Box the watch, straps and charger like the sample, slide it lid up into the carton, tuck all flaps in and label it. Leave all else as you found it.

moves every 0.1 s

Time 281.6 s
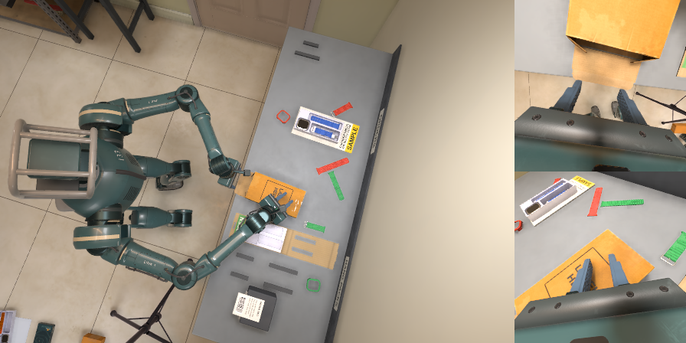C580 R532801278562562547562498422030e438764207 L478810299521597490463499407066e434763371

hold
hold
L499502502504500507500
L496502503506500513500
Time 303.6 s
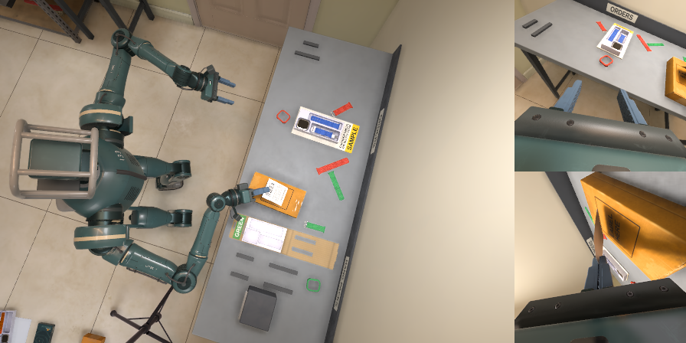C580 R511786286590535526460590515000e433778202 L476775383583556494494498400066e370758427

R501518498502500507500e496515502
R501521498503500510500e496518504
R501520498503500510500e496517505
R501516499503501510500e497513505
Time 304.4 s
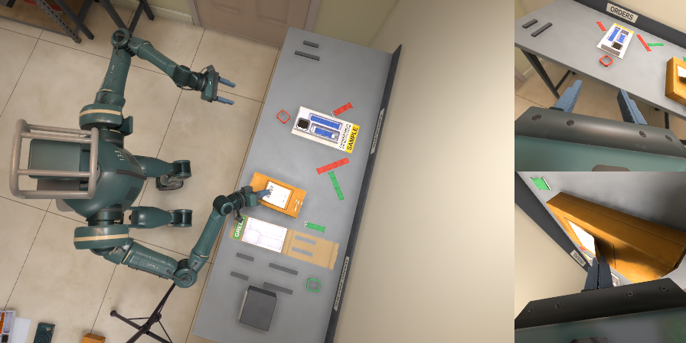C580 R511798285578555530439575523000e431787205 L476775383583556494494498400066e370758427

R499505501503500507500
R500503501502500505500
hold
hold
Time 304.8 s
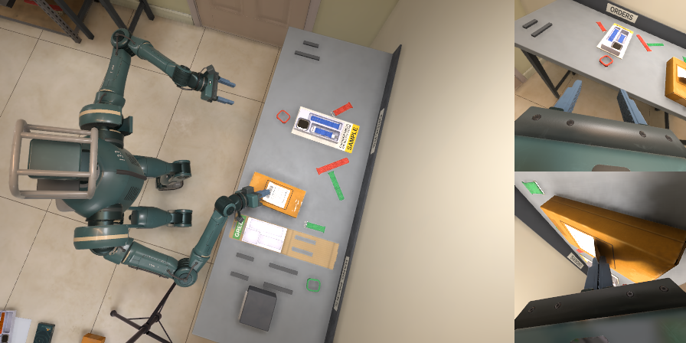C580 R511798285575558531435571525000e432787206 L476775383583556494494498400066e370758427

R501501500500500501510
R502499499501500503500
R503498499503500508500
R502498499505500513507
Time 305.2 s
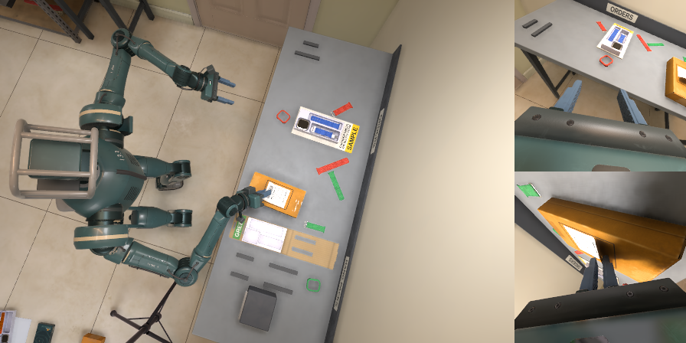C580 R512798284570563533429565527014e432786206 L476775383583556494494498400066e370758427

R501499500506500516500
R500499501507500517506
R500500501508500517500
R500502500507500517507
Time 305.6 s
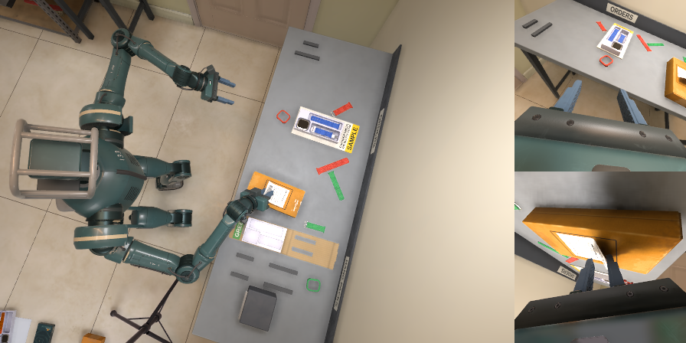C580 R512798284556574539417546533023e435783210 L476775383583556494494498400066e370758427

R500502500507500518500
R500502500507500518506
R500504501507500517500
R499505500507500517506
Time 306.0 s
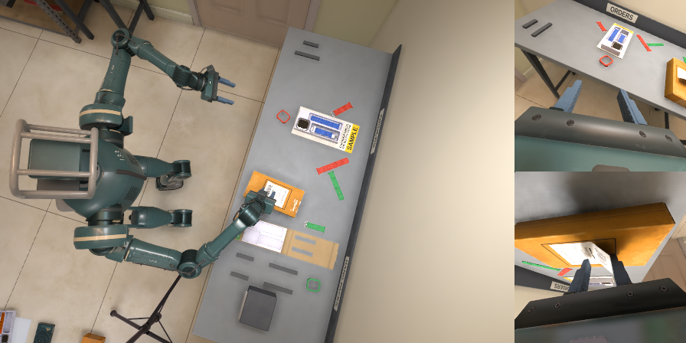C580 R512799284533582547408516536040e437781214 L476775383583556494494498400066e370758427

R499506501507500517500
R499506500506500515503
R500506500504500509500
R500505500501500503503
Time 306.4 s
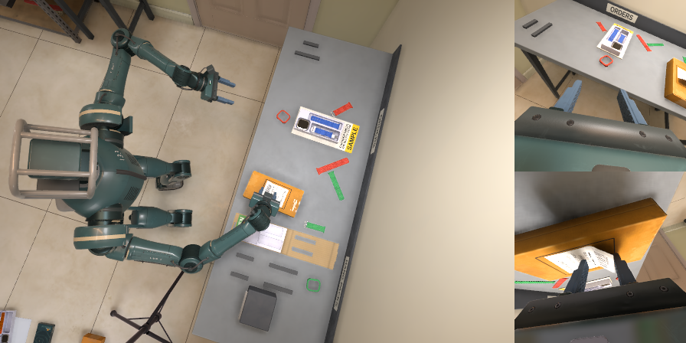C580 R512800284519582554407497537048e439779219 L476775383583556494494498400066e370758427

R498506501
R497506501499500501509
R495506501
R497506501499500501506
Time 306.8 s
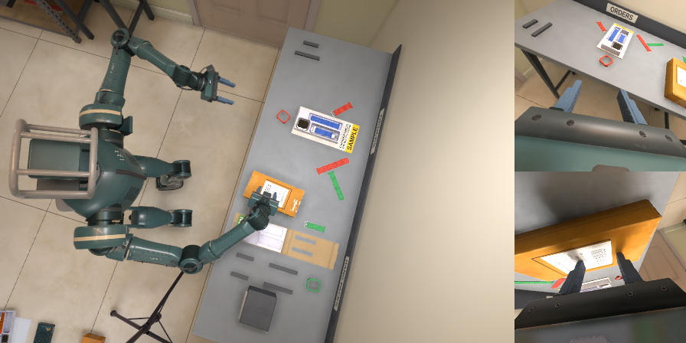C580 R510800285519582554407498536061e439779219 L476775383583556494494498400066e370758427

R497506501
R499505500
R500500500499501500500
R501495499499501499500
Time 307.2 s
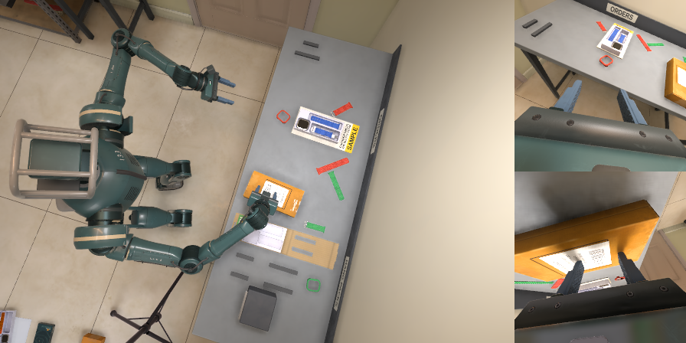C580 R510800285520583553407498537062e439779218 L476775383583556494494498400066e370758427

R508494496499500498500
R516497493499500498500
R519501493499500498500
R518503494499500498500
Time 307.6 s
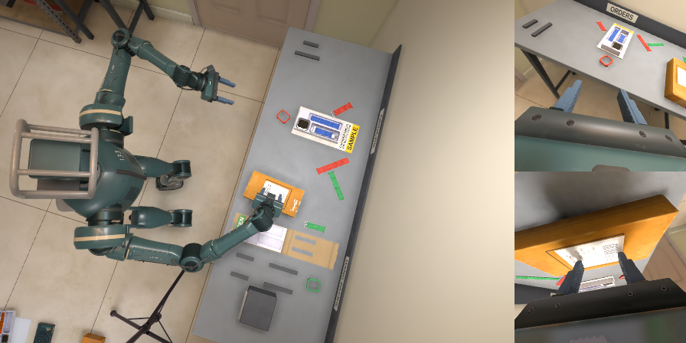C580 R516799282522583552407501537062e440776220 L476775383583556494494498400066e370758427

R511507496
R504513498
R501511499
R501507499499500500514
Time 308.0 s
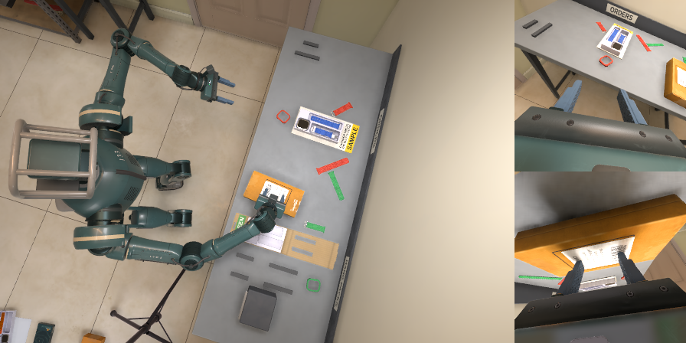C580 R518800282523582552407502537062e440776222 L476775383583556494494498400066e370758427

R499497499498500498500
R497485501497500496500
R490469504496500491500
R483460507495500486500
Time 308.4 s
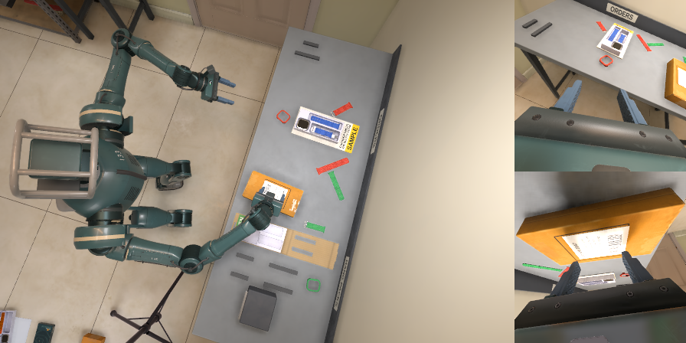C580 R515792283530582548408513536076e440775219 L476775383583556494494498400066e370758427

R479459507494500484500
R479461508494500485500
R482467507495500488500
R486476506496500491500
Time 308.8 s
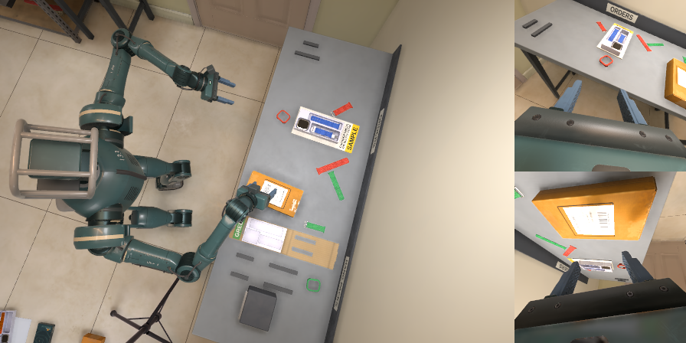C580 R507777286547578542413534535076e439771213 L476775383583556494494498400066e370758427

R493487503
hold
hold
R500500500
hold
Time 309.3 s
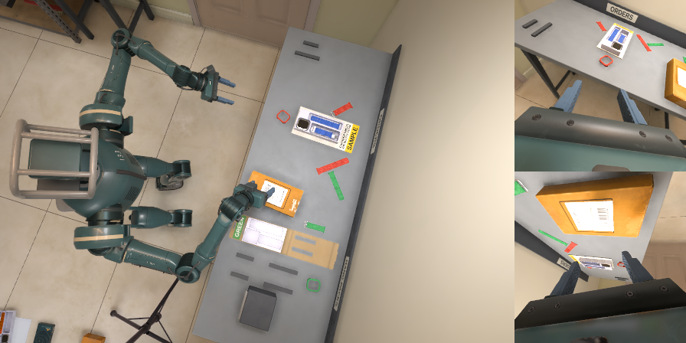C580 R506775287548577541413536534076e439770212 L476775383583556494494498400066e370758427

hold
hold
R501499500
hold
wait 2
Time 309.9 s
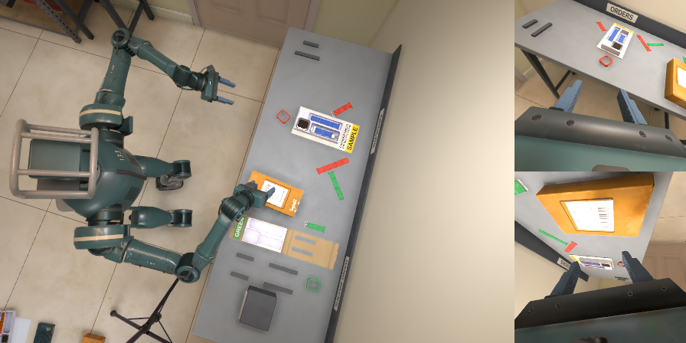C580 R506775287548577541413536534076e439770212 L476775383583556494494498400066e370758427

hold
hold
hold
hold
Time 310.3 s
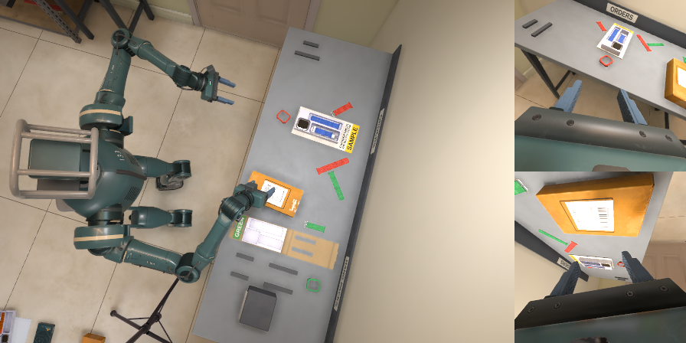C580 R506775287548577541413536534076e439770212 L476775383583556494494498400066e370758427

hold
hold
hold
hold
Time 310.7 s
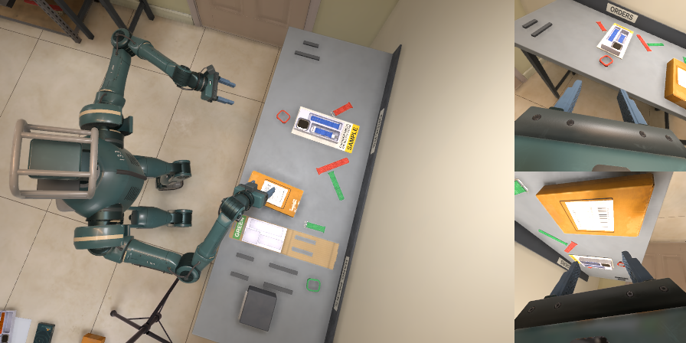C580 R506775287548577541413536534076e439770212 L476775383583556494494498400066e370758427

done
